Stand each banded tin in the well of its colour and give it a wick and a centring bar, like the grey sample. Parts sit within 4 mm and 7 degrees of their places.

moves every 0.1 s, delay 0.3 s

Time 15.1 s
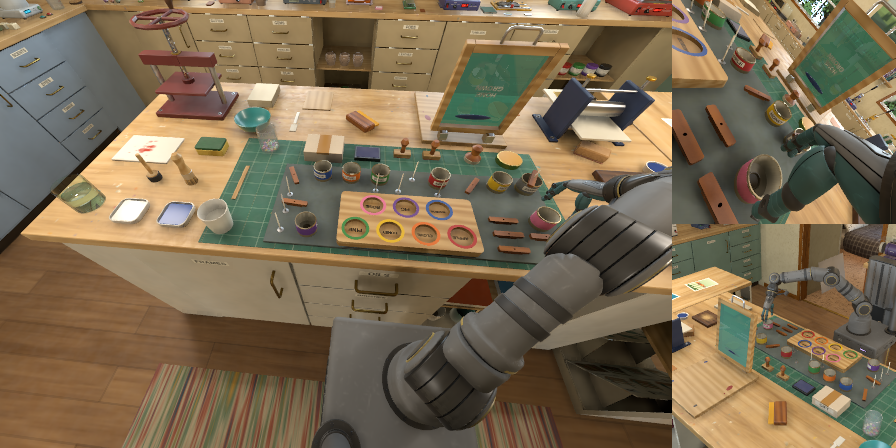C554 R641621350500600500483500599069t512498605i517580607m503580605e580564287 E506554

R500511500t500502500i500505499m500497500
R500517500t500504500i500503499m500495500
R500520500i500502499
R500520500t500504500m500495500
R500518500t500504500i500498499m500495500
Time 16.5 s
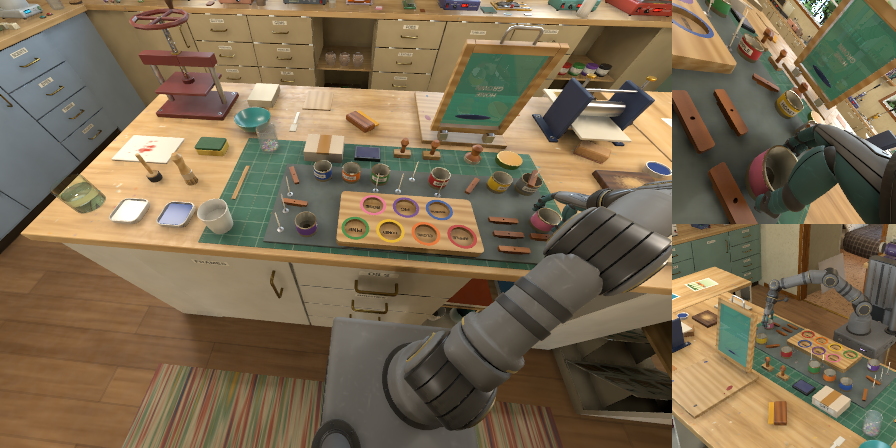C554 R641631350500600500483500599056t512504605i517576606m503570606e581566288 E506554

Ri500496500
Ri500496500
Ri500495500
Rt500503500i500499500m500499500
Rt500505500i500499500m500498500
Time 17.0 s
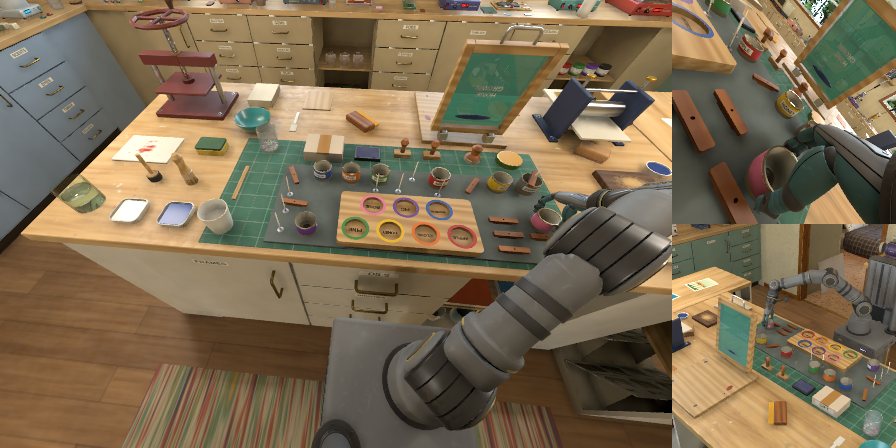C554 R641631350500600500483500599054t512503605i518570606m503570606e581566288 E506554

hold
R499498501i500497499m500498499
R496491501
R491483502t501504500i500497500
R476478503
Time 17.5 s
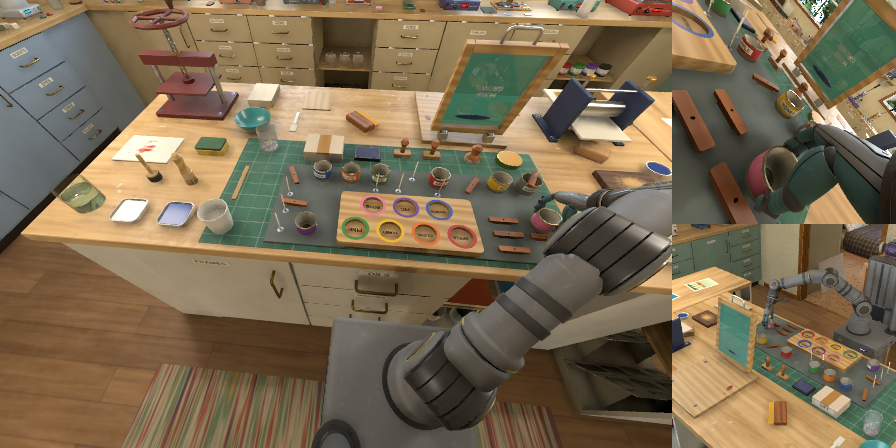C554 R641631350500600500483500599053t512504605i518569606m503569606e581566288 E506554

R460477504
R444480506
R435484507500500499500
R431488507500500498500
